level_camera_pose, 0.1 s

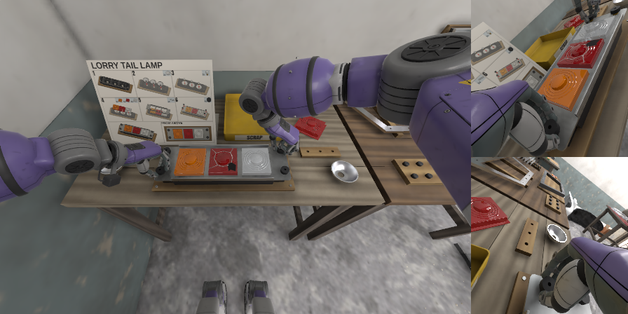R 155 452 358, 0 100 0, 96 0 -28, 18, tips 15 30 124, 24 63 125, 6 64 125, -10 43 56. L -238 452 274, 1 100 -1, -56 0 -83, 18, tips 14 -30 124, 24 -63 125, 6 -63 125, -10 -43 56. Base. Head 0 54. Camera 511, 0 81 58, 100 0 0
R539613339500600500596500472018t500500500i500500500m500500500r500500500 L440613318501600499444500417018t500500500i500500500m500500500r500500500 B500500500 E500500

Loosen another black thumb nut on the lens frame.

R538613340500600501600500503003t498518494i498488496m500490497 L440613318500600499473499404003t504480494i498512496m500509497 E500499
